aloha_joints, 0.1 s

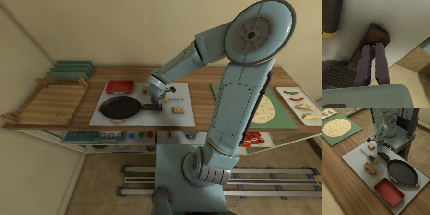R joints 11 25 54 128 -44 48 -81, 372 202 72, 0 0 -100, -73 -69 0, 7. Torso joints 475. Camera 11 185 590, 55 1 -83, 1 -100 0
[0.194, 0.429, 0.948, 2.235, -0.761, 0.833, -1.411, 0.10, 0.475]

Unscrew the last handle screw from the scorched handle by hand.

[0.262, 0.476, 1.042, 2.231, -0.846, 0.875, -1.789, 0.00, 0.475]
